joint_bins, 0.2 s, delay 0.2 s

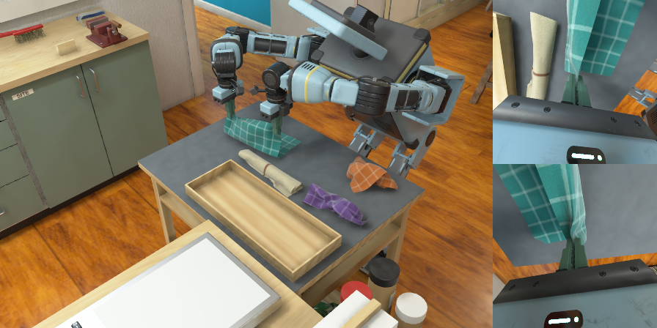R joints 136 51 -89 100 100 -100 -45, 523 -282 939, -1 0 -100, 100 8 -1, 3. L joints 145 1 -96 79 -69 89 -9, 495 -63 956, 1 0 -100, -100 -7 -1, 2. Torso joints 307. Base. Camera 1425 945 1890, -48 -62 -62, -76 65 -6

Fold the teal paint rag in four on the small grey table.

127 135 129 141 129 129 134 12 130 130 128 147 123 121 145 10 128 128 128 128
